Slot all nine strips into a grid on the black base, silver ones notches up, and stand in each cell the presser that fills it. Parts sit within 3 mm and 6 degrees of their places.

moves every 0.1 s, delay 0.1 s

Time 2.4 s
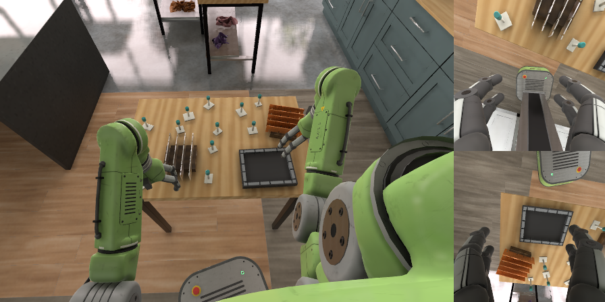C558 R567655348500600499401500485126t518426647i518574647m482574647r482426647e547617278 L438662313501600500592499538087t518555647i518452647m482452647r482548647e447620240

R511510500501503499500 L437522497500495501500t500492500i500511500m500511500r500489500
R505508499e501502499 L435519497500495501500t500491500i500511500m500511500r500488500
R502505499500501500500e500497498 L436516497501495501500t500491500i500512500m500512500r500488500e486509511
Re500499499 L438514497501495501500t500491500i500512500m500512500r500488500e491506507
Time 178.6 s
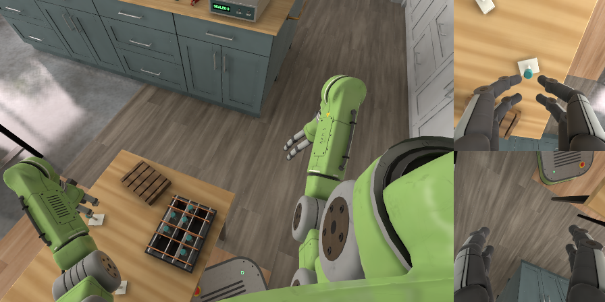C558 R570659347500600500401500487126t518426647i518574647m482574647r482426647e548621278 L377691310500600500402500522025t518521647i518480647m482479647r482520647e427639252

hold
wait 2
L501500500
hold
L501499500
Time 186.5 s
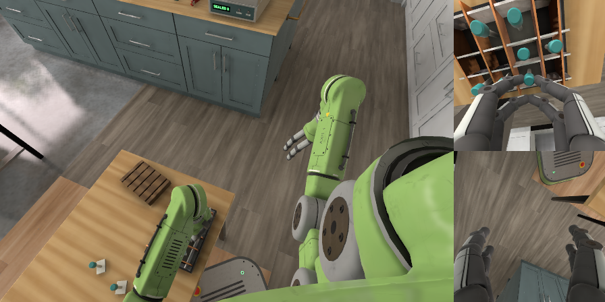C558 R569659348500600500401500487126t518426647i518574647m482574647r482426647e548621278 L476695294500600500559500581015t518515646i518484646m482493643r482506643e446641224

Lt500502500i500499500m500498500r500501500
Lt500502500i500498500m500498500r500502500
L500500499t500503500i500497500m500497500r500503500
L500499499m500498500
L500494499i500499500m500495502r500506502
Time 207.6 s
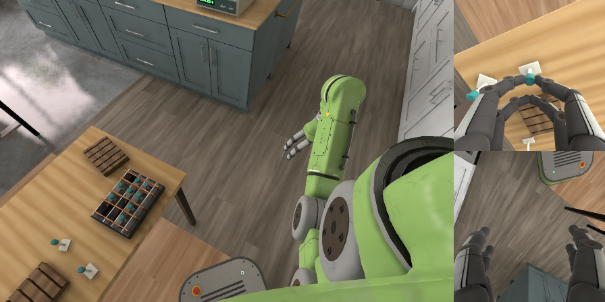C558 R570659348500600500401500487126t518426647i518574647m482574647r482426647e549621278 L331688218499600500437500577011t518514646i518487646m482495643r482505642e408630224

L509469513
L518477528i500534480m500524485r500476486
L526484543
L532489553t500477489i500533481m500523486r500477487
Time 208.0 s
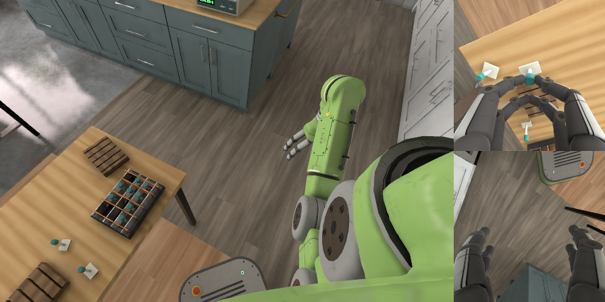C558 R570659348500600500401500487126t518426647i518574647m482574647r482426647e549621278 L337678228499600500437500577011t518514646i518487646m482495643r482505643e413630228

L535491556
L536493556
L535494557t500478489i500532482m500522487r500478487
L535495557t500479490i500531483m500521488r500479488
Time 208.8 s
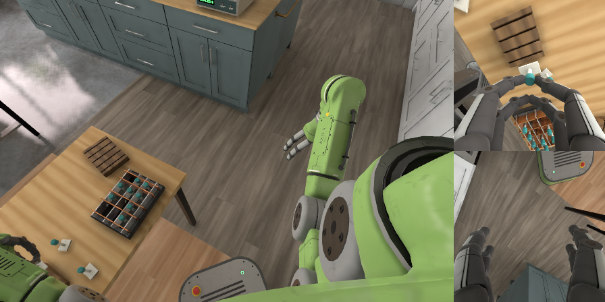C558 R570659348500600500401500487126t518426647i518574647m482574647r482426647e548621278 L366673277499600499437500577011t518514646i518487646m482495643r482505643e429633238

L535498557
L535498557
L535498557
L535499557
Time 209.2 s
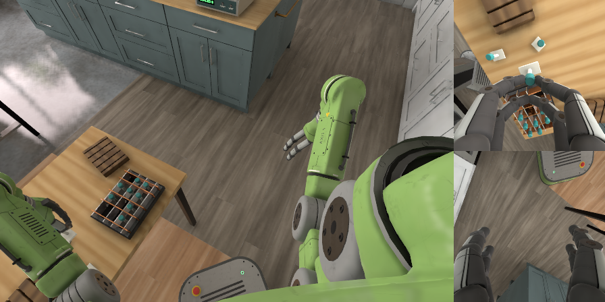C558 R570659347500600500401500487126t518426647i518574647m482574647r482426647e548621278 L379673297499600499437500577011t518514646i518487646m482495643r482505643e431633245

L535500557
L535500557
L535500557
L533501555
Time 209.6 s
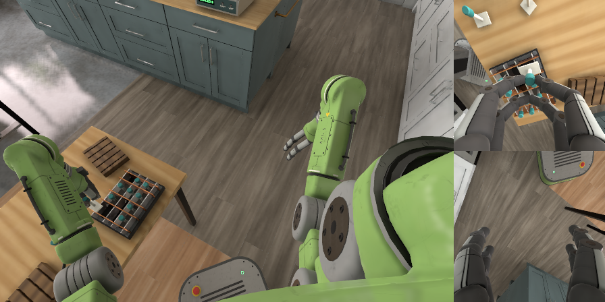C558 R570659347500600500401500487126t518426647i518574647m482574647r482426647e548621278 L394673323500600499437501577011t518514646i518487646m482495643r482505643e431632257

L531501552
L528502545
L525502539
L520503530
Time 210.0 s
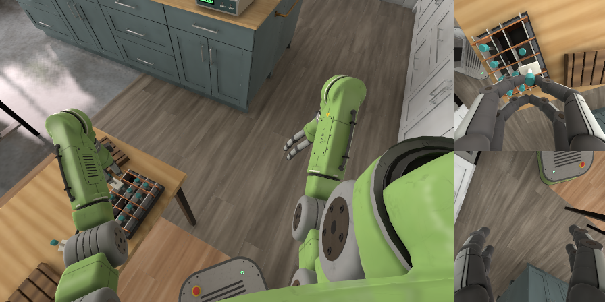C558 R570659347500600500401500487126t518426647i518574647m482574647r482426647e548621277 L405674340500600499437501577011t518514646i518487646m482495643r482505643e432629269

L515503523
L508505513
L503505506
L501504501
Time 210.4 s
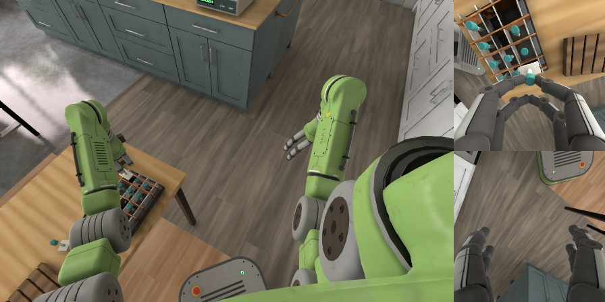C558 R570659347500600500401500487126t518426647i518574647m482574647r482426647e548621277 L408676346500600499437500577011t518514646i518487646m482495643r482505643e432628274

hold
L500499499501500500500
hold
L500500499
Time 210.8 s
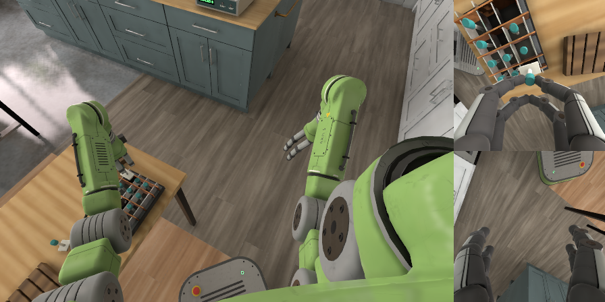C558 R570659347500600500401500487126t518426647i518574647m482574647r482426647e548621277 L408677346500600500436500577011t518514646i518487646m482495643r482505643e433628274

L498502499501496500500
L497505500501493500500
L497507500500494500500
L499510500
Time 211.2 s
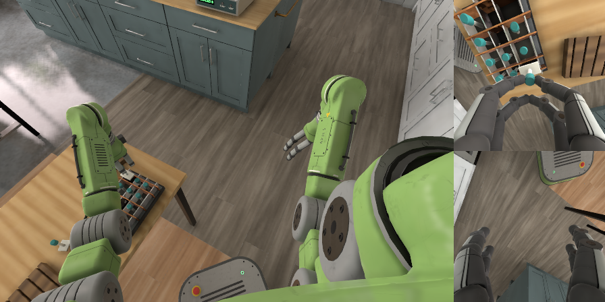C558 R570659347500600500401500487126t518426647i518574647m482574647r482426647e548621277 L408679346500600500431500573011t518514646i518487646m482495643r482505643e432629274

L500510499
L500511499
L500508499i499529484
L500506499
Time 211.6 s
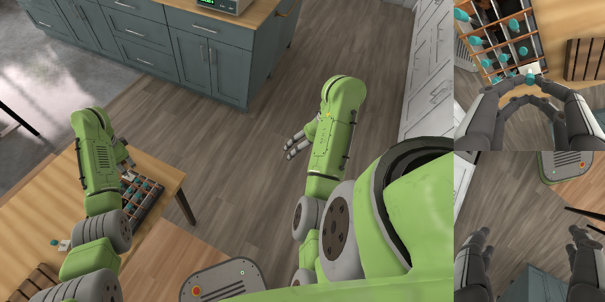C558 R570659347500600500401500487126t518426647i518574647m482574647r482426647e548621277 L408683346500600500431500573011t518514646i518487646m482495643r482505643e432630274

L500505498
L500505499
L500503499
hold
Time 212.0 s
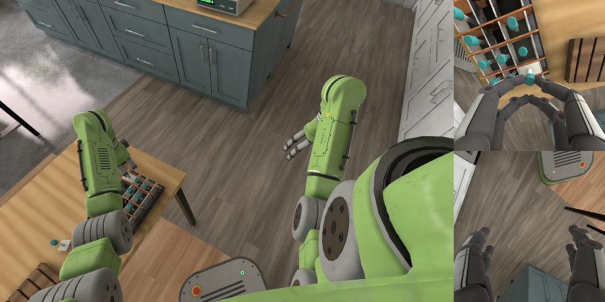C558 R570659347500600500401500487126t518426647i518574647m482574647r482426647e548621277 L408685346500600500431500573011t518514646i518487646m482495643r482505643e432630273

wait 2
Li499529484
L499499498i499529484
Li499529484
Li499529484
Li499529484
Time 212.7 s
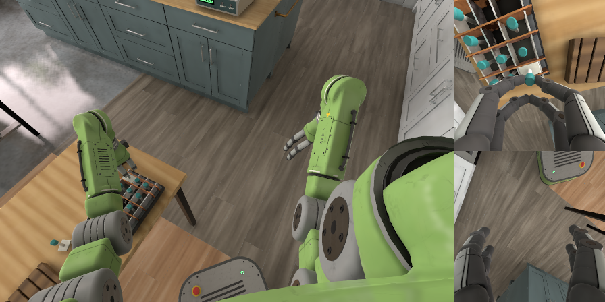C558 R570659347500600500401500487126t518426647i518574647m482574647r482426647e548621277 L407685346500600500431500573011t518514646i518487646m482495643r482505643e432631273

Li499529484
Li499529484
L500502499i499529484
L500508499i499529484
L500514499i499529484
L500518499i499529484
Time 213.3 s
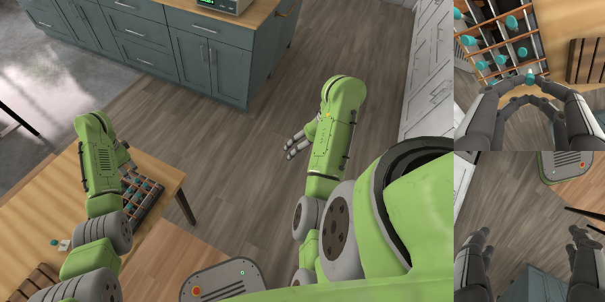C558 R570659347500600500401500487126t518426647i518574647m482574647r482426647e548621277 L407688346500600500431500573011t518514646i518487646m482495643r482505643e432631273

L500517499i498529484
L500515499i498529484
L500510499t500490496i499516494m500510495r500490495
L500504499t500501500i500501500m500501500r500499500
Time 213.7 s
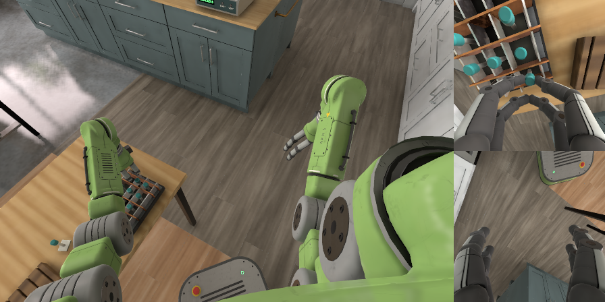C558 R570659347500600500401500487126t518426647i518574647m482574647r482426647e548621277 L407695346500600500431500573012t518514646i518486646m482494643r482506643e432632273

L500501499i500499500m500499500r500501500
Lt500501500i500499500m500499500r500501500
Lt500501500i500498500m500498500r500502500
Lt500502500i500498500m500498500r500502500
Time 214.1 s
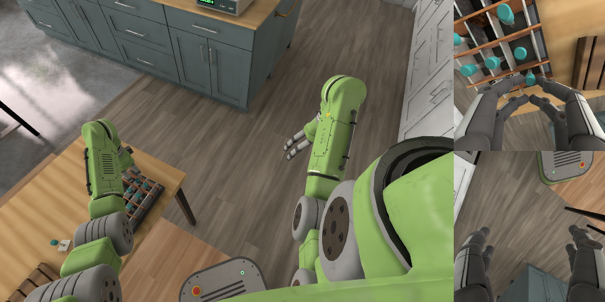C558 R570659347500600500401500487126t518426647i518574647m482574647r482426647e548621277 L407695346500600500431500573016t518517646i518484647m482492644r482508644e432632273

Lt500502500i500498500
Lm500498500r500502500
L500494499i500498500m500493502r500506502
L500488498m500492502r500508502
L497484492500499500500t500502500i500497500m500491502r500509502
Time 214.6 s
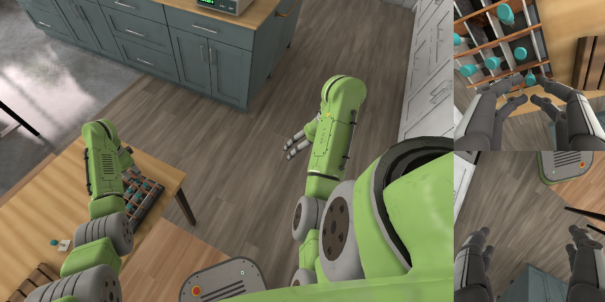C558 R570659347500600500401500487126t518426647i518574647m482574647r482426647e548621277 L407694346500600500431500573021t518518646i518482647m482488645r482512645e433632273

L494484482500497500500i500498500
L488487467500495500500m500496501r500504501
L483491453500494500500
L480495442500493500500
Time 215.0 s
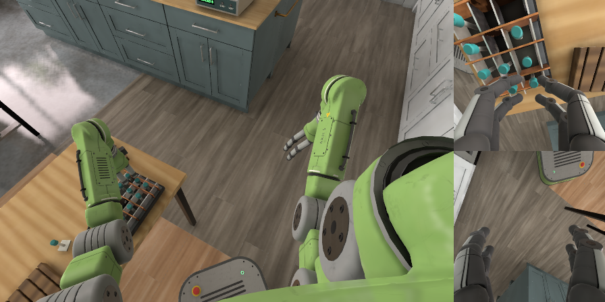C558 R570659347500600500401500487126t518426647i518574647m482574647r482426647e548621277 L404688337499600501428499569025t518520646i518480647m482481646r482519646e433636263

L478497437499491500500
L477498436499491499500r500501500
L477498437499491499500
L477498436499491500500
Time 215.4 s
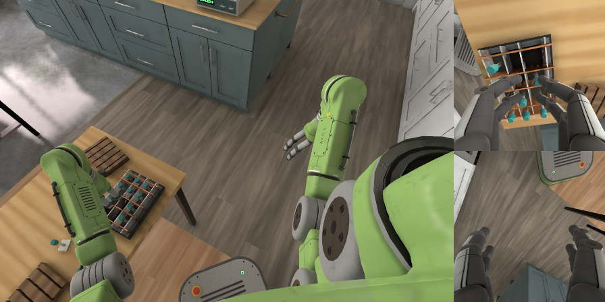C558 R570659347500600500401500487126t518426647i518574647m482574647r482426647e548621278 L395687313500600502420499560025t518520646i518480647m482480647r482520646e436641246

L477499436498491500500
L478500436498491500500
L478500436499491500500
L477500436499491500500
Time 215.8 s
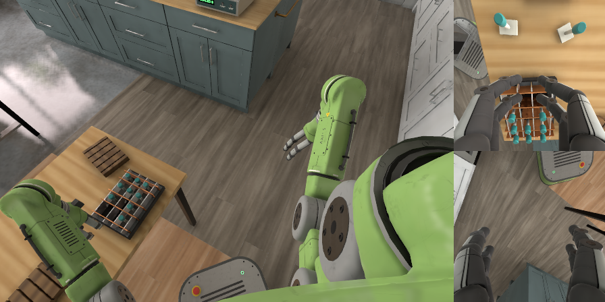C558 R570659347500600500401500487126t518426647i518574647m482574647r482426647e548621278 L385686288500600501413499550025t518520646i518480647m482480647r482520646e441642234

L477500435499491500500
L477501435498491500500
L477501435498492500500
L477502435499492500500
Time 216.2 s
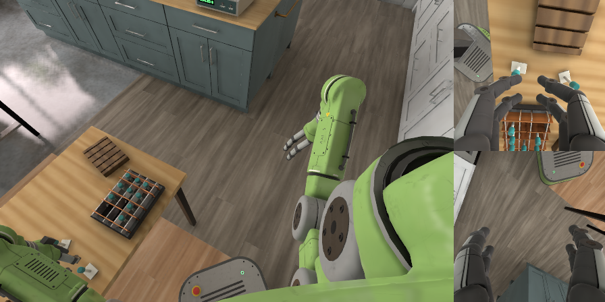C558 R570659348500600500401500487126t518426647i518574647m482574647r482426647e548621278 L375686259500600501407500537025t518520646i518480647m482480647r482520646e443641230

L477502435499491501500
L477502435499491501500
L477502436499491500500
L478502438499491500500
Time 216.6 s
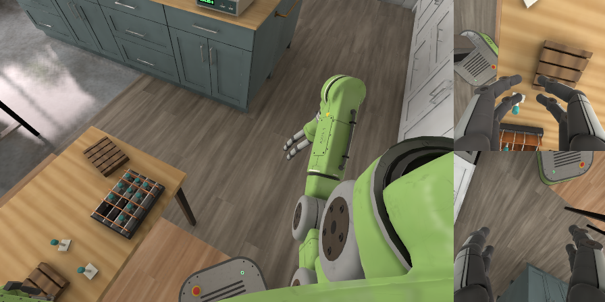C558 R570659348500600500401500487126t518426647i518574647m482574647r482426647e548621278 L367687237500600502404500527025t518520646i518480647m482480647r482520646e440641228

L479503441498492500500
L482504447498493500500
L485504454499494501500
L488504463499495501500
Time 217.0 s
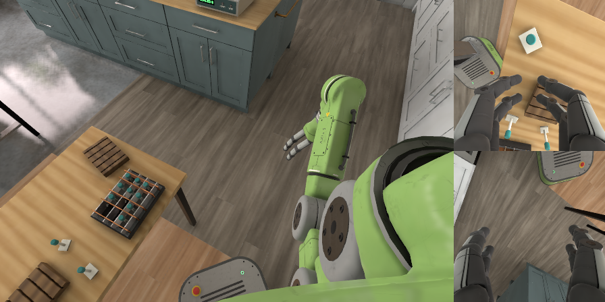C558 R570659348500600500401500487126t518426647i518574647m482574647r482426647e548621278 L358688215501600501401500517025t518520646i518480647m482480647r482520646e432640225

L490504471499496500500
L493504480499497500500
L497504488
L499503495
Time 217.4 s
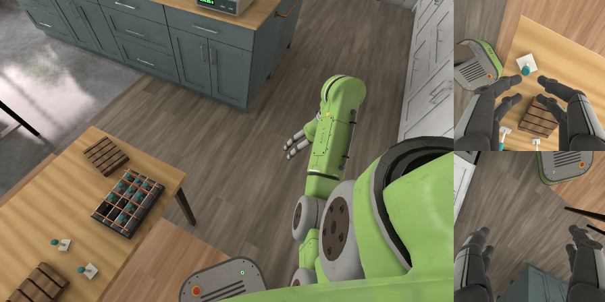C558 R570659348500600500401500487126t518426647i518574647m482574647r482426647e548621278 L355691204500600501401500511025t518520646i518480647m482480647r482520646e428640222

hold
hold
L501499499
hold
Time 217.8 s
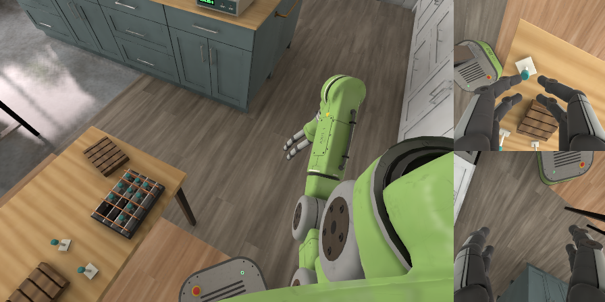C558 R570659348500600500401500487126t518426647i518574647m482574647r482426647e548621278 L354691204500600500401500511025t518520646i518480647m482480647r482520646e428640222

L502500499
L504501500500499500500
L506503501
L506505501500499500500
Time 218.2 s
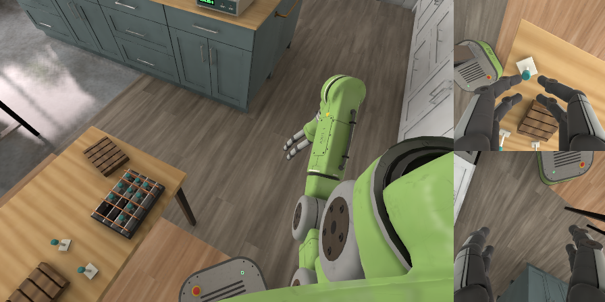C558 R570659348500600500401500487126t518426647i518574647m482574647r482426647e548621278 L356691204500600500401500510025t518520646i518480647m482480647r482520646e429640223

L504508500500499500500
L502511500
L501511499
L500509499t500499500i500502500m500502500r500499500
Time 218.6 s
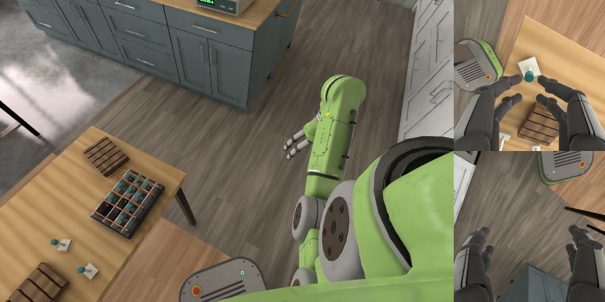C558 R570659348500600500401500487126t518426647i518574647m482574647r482426647e548621278 L356695204500600500400500510025t518520646i518480647m482480647r482520646e430641223

L500506499t500496500i500505500m500505500r500496500
L501503500i500505500
Lt500496500i500505500m500505500r500496500
Lt500496500i500505500m500505500r500496500
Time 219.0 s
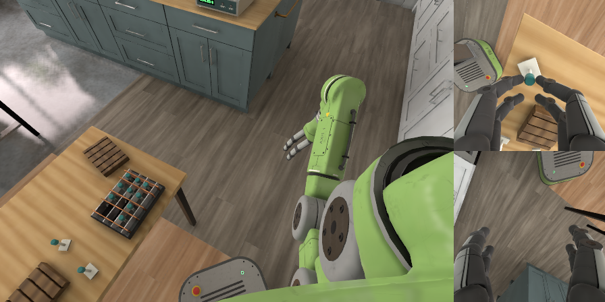C558 R570659348500600500401500487126t518426647i518574647m482574647r482426647e548621278 L357697204500600500400500510016t518516646i518485647m482485647r482516646e430642223

Lt501500500r500496500
Li500502499m500501500r500498500
Lt500491497i500513494m500511495r500489496
Lt500480491i500525487m500524487r500477488
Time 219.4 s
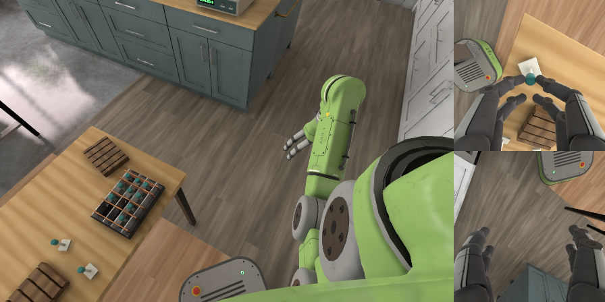C558 R570659348500600500401500487126t518426647i518574647m482574647r482426647e548621278 L357697204500600500400500510013t519516646i518487646m482493644r482509644e431642223

Lt500473486i500535479m500532480r500469481
L501500500t500476488i500533481m500524485r500476486
Lm500523486
Lt500478489i500532482m500522487r500478487
hold
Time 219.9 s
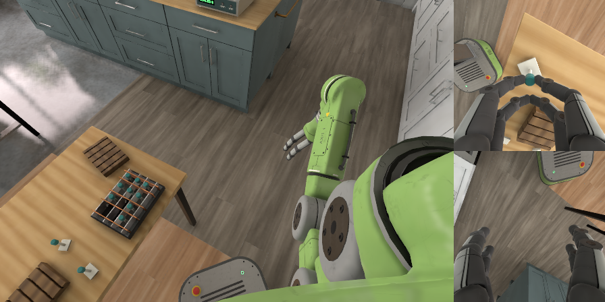C558 R570659348500600500401500487126t518426647i518574647m482574647r482426647e548621278 L357697204500600500400500510011t519514646i518487646m482496643r482506643e431642223

Lt500479490i500531483m500521488r500479488
L500498499
L500493499
L500484500
L501472500i501530484m500520488r500480489
L501464502
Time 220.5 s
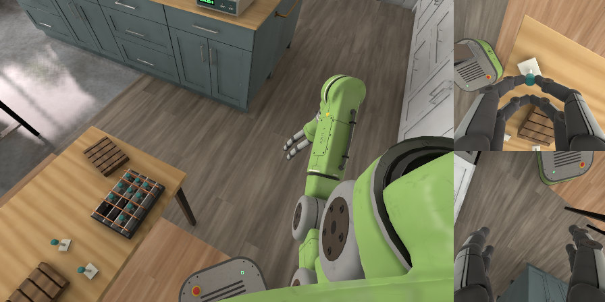C558 R570659348500600500401500487126t518426647i518574647m482574647r482426647e548621278 L357689204500600500400500510011t519514646i518487646m482496643r482506643e430640223

L502464507500498500500
L505470518500496500500
L509478535500493500500
L512484549500490499500
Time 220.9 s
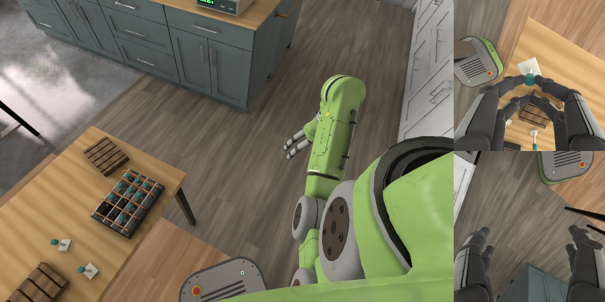C558 R570659348500600500401500487126t518426647i518574647m482574647r482426647e548621278 L359679212499600500400499504011t519514646i518487646m482496643r482506643e432637225

L514489558501488499500
L516492561501487499500
L516493561501487500500t499480490i501530484
L515494561501487500500i501530484
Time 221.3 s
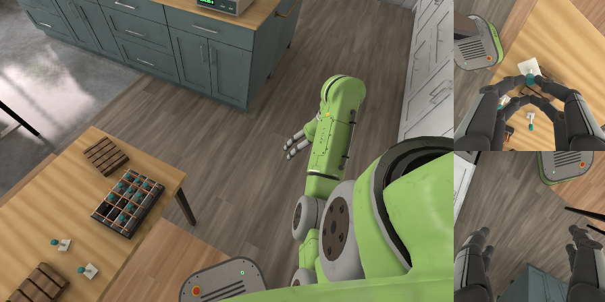C558 R570659348500600500401500487126t518426647i518574647m482574647r482426647e548621278 L365675235499600499401499487011t519514646i518487646m482496643r482506643e437638229

L516496561501487499500i501530484
L516497562501487499500i501530484
L515497562501487500500i501530484
L515498562501487500500i501530484
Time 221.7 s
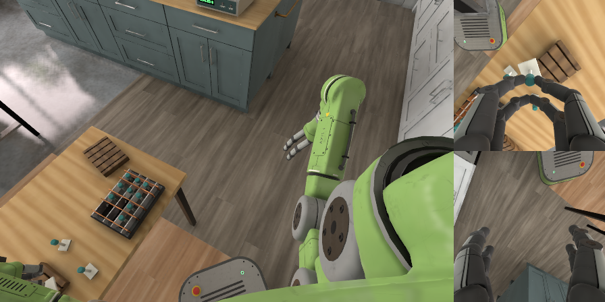C558 R570659348500600500401500487126t518426647i518574647m482574647r482426647e548621278 L372673264499600499406499467011t518514646i518487646m482496643r482506643e437639232

L515498562501487500500i501530484
L516499562502487499500i501530484
L516499561502487499500i501530484
L515500559501487500500i501530484
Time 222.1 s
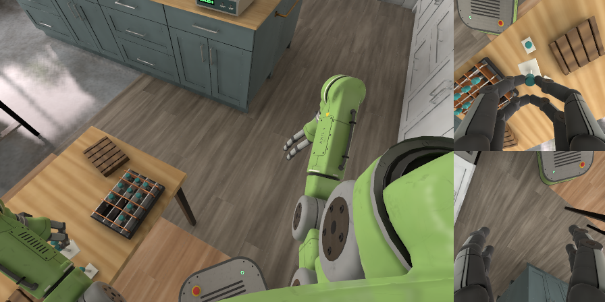C558 R570659348500600500401500487126t518426647i518574647m482574647r482426647e548621278 L378673286500600499412500452011t518514646i518487646m482496643r482506643e433639240

L514500556501488500500i501530484
L513501551501489500500
L511502544501491500500
L509503536501493500500
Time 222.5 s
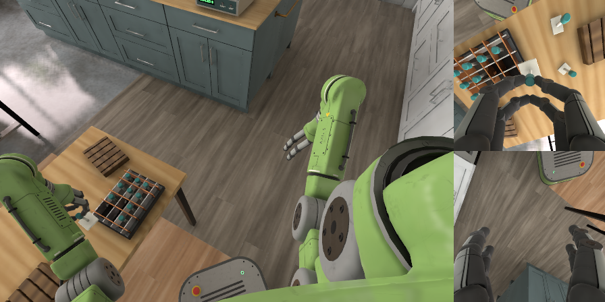C558 R570659347500600500401500487126t518426647i518574647m482574647r482426647e548621278 L383674308500600499421499438011t518514646i518487646m482496643r482506643e429639251

L508503529502494500500
L506504520502495500500
L503505510
L501505503
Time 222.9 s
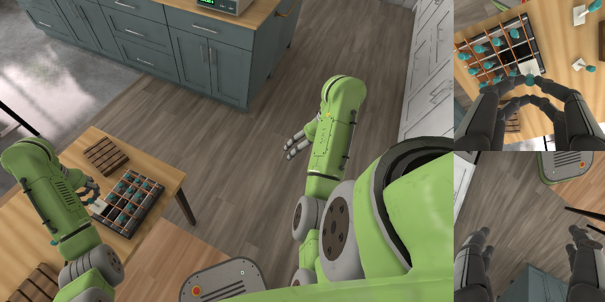C558 R570659347500600500401500487126t518426647i518574647m482574647r482426647e548621277 L385676316500600500425500434011t518514646i518487646m482496643r482506643e428639256

hold
Le502485498
Le501485498
Le501485498
Le501485498
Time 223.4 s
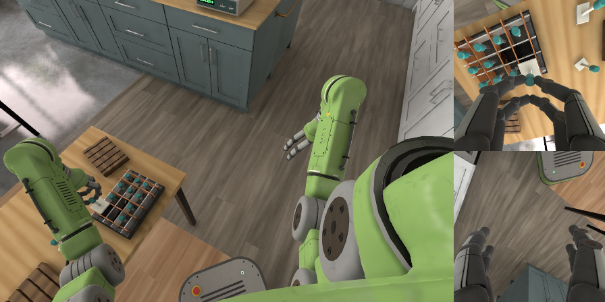C558 R570659347500600500401500487126t518426647i518574647m482574647r482426647e548621278 L385677316500600500425500434011t518514646i518487646m482496643r482506643e428640256

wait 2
L501501498500499500500
L502504497499498500500
L502507498
L502510499500499500500
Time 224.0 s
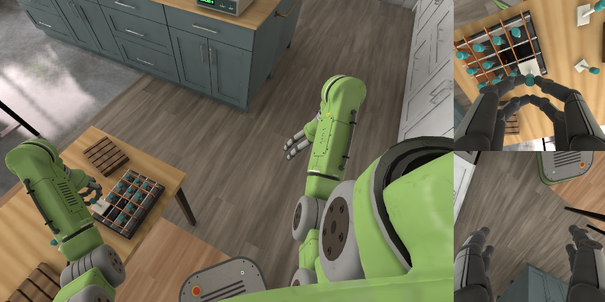C558 R570659347500600500401500487126t518426647i518574647m482574647r482426647e548621278 L386679316500600499426499433011t518514646i518487646m482496643r482506643e428640256

L501511499
L500510499
L500508499
L501506499
